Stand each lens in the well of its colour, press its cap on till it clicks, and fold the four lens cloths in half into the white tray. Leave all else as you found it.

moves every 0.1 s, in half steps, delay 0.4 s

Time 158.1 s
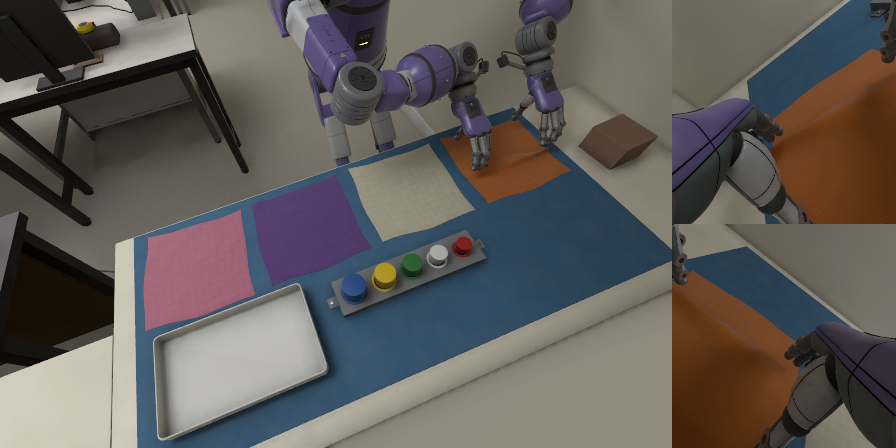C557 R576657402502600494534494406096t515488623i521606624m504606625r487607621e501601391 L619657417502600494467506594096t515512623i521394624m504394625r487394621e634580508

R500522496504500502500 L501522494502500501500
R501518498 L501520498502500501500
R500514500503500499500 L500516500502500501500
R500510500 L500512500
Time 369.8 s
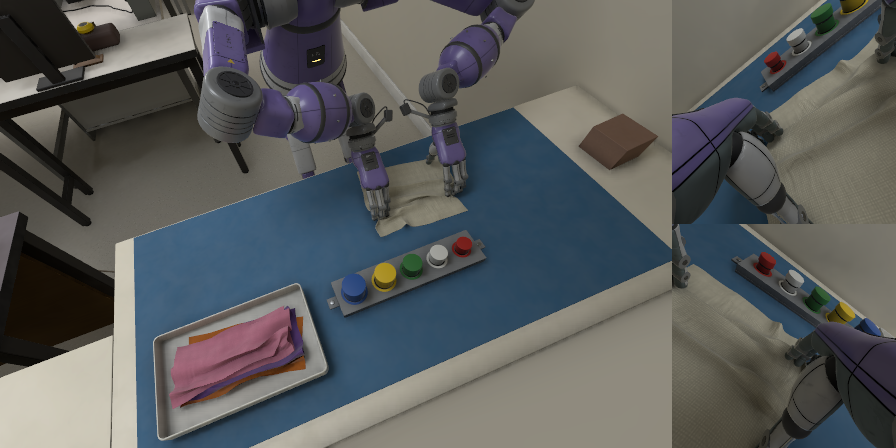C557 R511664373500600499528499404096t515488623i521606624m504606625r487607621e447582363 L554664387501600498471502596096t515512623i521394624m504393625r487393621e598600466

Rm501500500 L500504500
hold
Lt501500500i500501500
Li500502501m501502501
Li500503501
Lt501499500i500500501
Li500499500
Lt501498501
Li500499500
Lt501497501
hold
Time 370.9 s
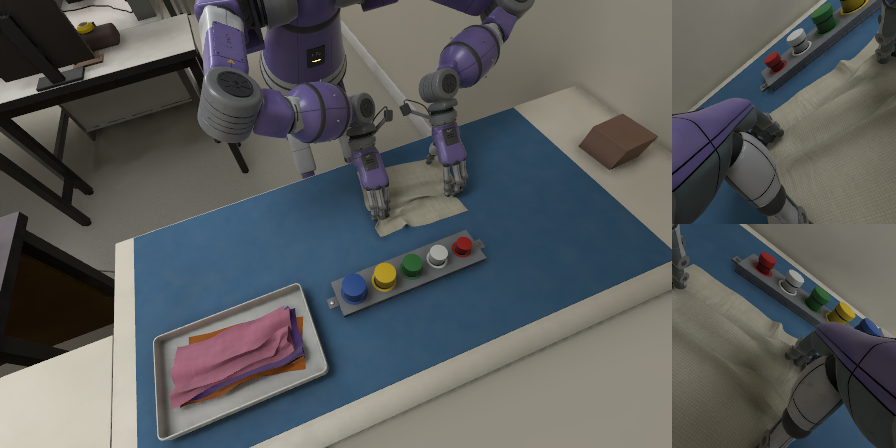C557 R511664373500600499528499404096t515488623i521606624m504607625r487607621e447582363 L554664387501600498471502596096t515513623i521396624m504394625r487393621e597600466

hold
L500504500
hold
Lt500497500
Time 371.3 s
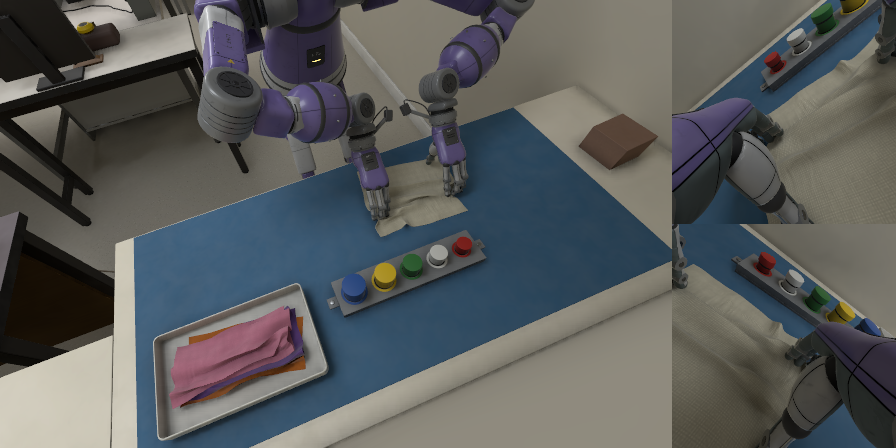C557 R511664373500600499528499404096t515488623i521606624m504607625r487607621e447582363 L554664387501600498471502596096t515512623i521395624m504394625r487393621e598600466

hold
Rm502499501
Lt500498500
hold
hold
hold
hold
Rm501500500
hold
hold
Lt501499500
hold
hold
hold
hold
hold
Lm501502500
hold
Rm500499501
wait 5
Lt500500501
Rm501500500
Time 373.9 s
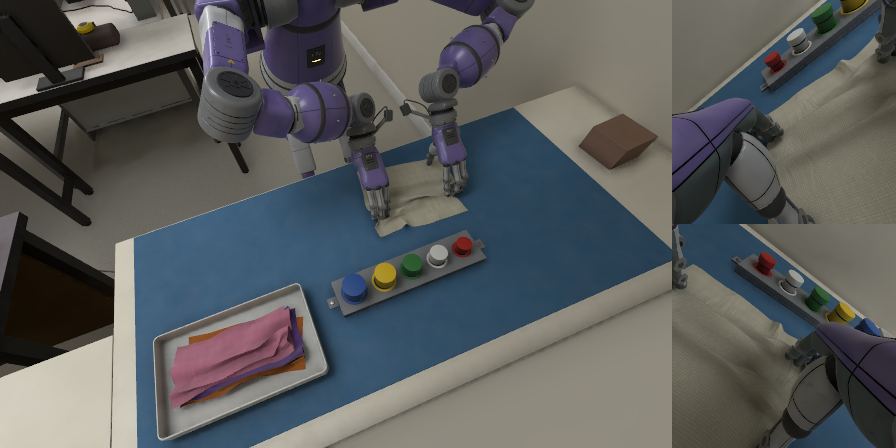C557 R511664373500600499528499404096t515488623i521606624m504606625r487607621e447582363 L554664387501600498471502596096t516508623i521395624m504394625r487393621e597600466

Lt500499501i500499500
Lm500501501
hold
Lt500500499
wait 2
R500494500t500508501i500493501m501497500r500496500 L500492500502502501500t499492503i500507501m500504500r500503500
R500484500502504501500t500513501i500488501m500491500r500491500 L503478499502504501500t499486502i500512501m500509500r500509500
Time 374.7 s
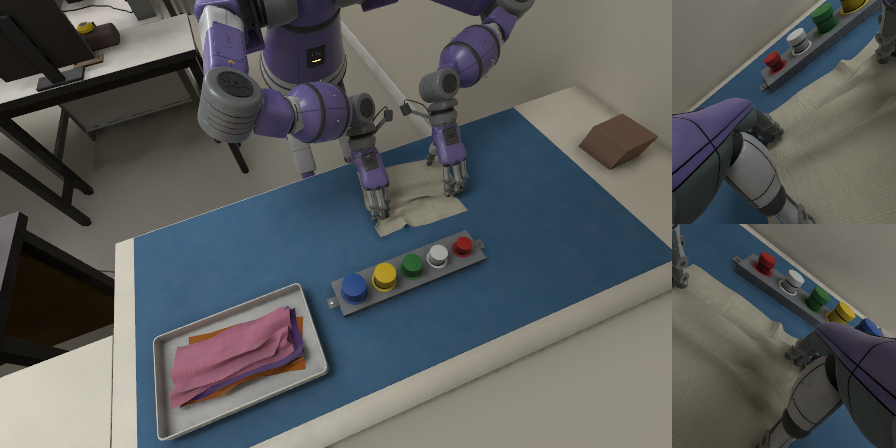C557 R511664373500600499528499404096t515488623i521606624m504606625r487607621e447582363 L554664387501600498471502596096t516508624i521394624m504394625r487393621e598600466

R504468497502506501500t500516501i500485501m500488500r500487500 L508462493500506500500t500484501i500515501m500511500r500512500
R508460497500508500500t500514500i500488500m500488500r500487500 L513456488500508500500t500491499i500512500m500512500r500512500
R519462494500508500500t500506500i500489500m500488500r500487500 L523464478500508500500t500495499i500511500m500512500r500512500
R527476491500506500500t500506500i500495500m500489500r500494500 L531482471500506500500i500505500m500511500r500506500
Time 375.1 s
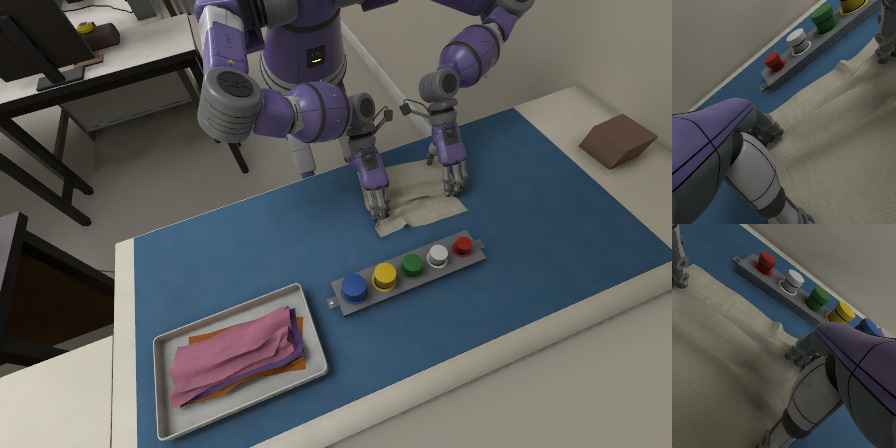C557 R511664373500600499528499404096t515489623i521604625m504606625r487606621e447581363 L554664387501600498472502596096t515507623i521396625m504394626r488394621e598600466

R527488491500506500500i500497500m500495500r500495500 L530494473500506500500t500498500i500503500m500505500r500505500
R523494494t500502500m500501500r500496500 L522496480t500498500m500500499r500504500
Rt500510500i500494500m500499500r500498500 L512498490500502500500t500490500i500506500m500501500
Rt500501500i500499500m500497500r500499500 Lt499500500i500501500m500502500
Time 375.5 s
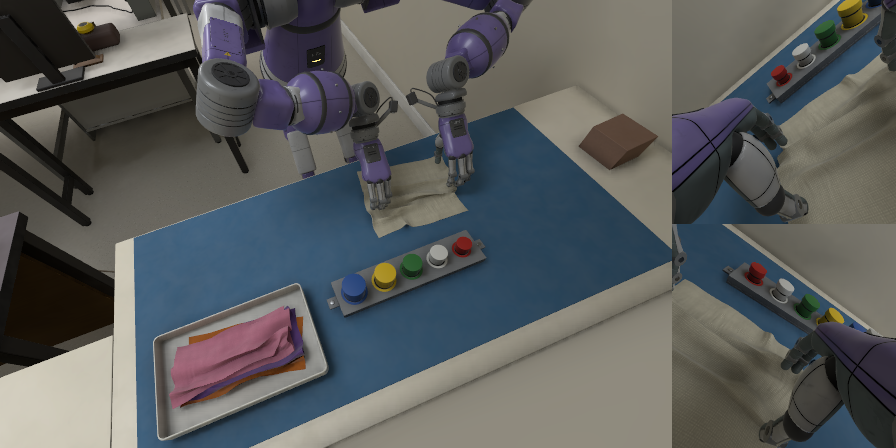C557 R513657373500600499523500403067t515507624i521587625m504591625r487589621e448578363 L556656384501600498477502597065t515492624i521413625m504409625r488409621e599596467

Rt500506500i500496500 Lt500502500
Rt500496500i501502500
L500500500 B499500500
B490500499
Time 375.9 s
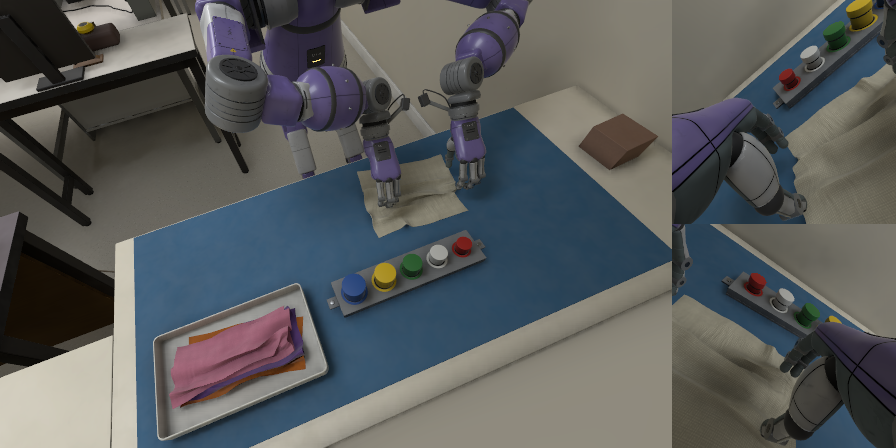C557 R518655371499600500520500402059t515511624i521583625m504587625r487584621e451577364 L561655380500600499479502598057t515488624i521417625m504414625r488415621e599595466

Ri500501500 B475501497
B461502495
B456502494
R500498504 B462501495
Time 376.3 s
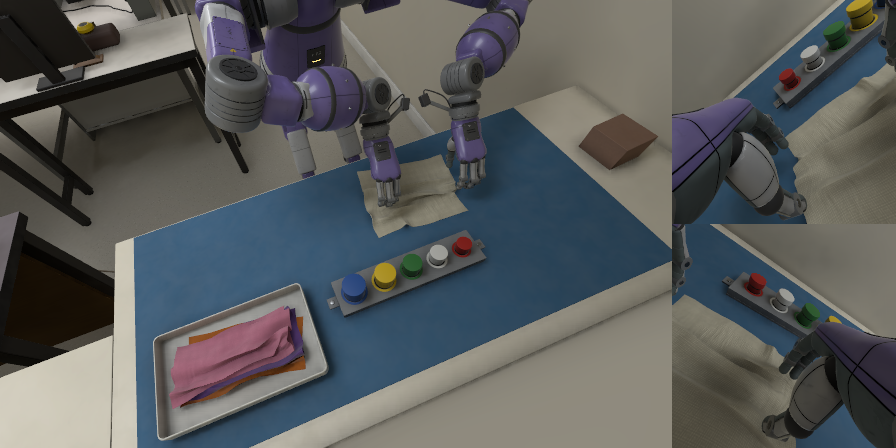C557 R518655371500600500521500402056t515512624i521582625m504583625r487584621e451577364 L561655380501600499480502598057t515489624i521417625m504416625r488416621e599595466

B479501497
hold
hold
hold
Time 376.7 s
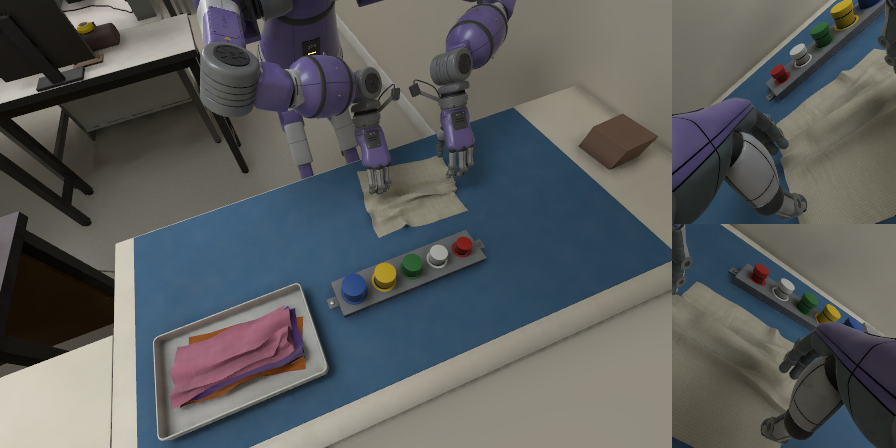C557 R512655384500600499519500402057t515511624i521583625m504583625r487584621e446577377 L556655392501600498481502598058t515489624i521417625m504416625r488416621e595595477

hold
hold
hold
hold
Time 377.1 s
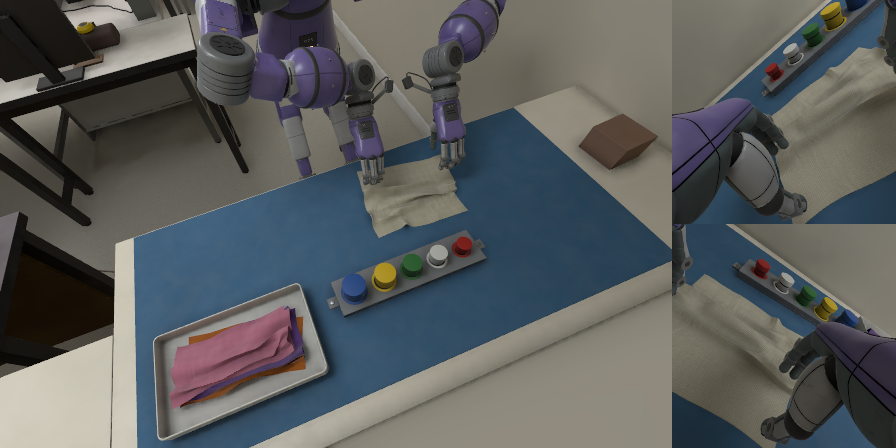C557 R510655388500600499519500402057t515511624i521583625m504583625r487584621e444577382 L554655396500600499481502598058t515489624i521417625m504416625r488416621e593595482

R500514500 L501516498
R499530502 L501530498
R500538500 L502540496
R501534498 L504536497
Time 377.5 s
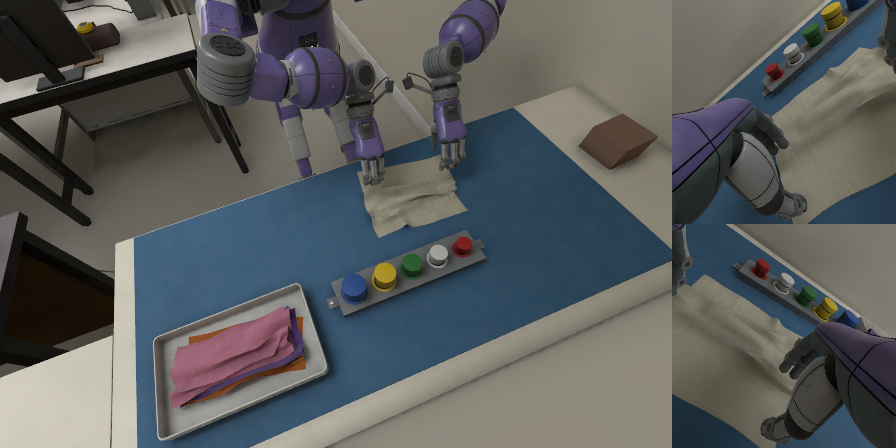C557 R510655388500600499519500402057t515511624i521583625m504583625r487584621e444577382 L554655396501600498481502598058t515489624i521417625m504416625r488416621e593595482

R500522500 L503524499
hold
R499504502
hold
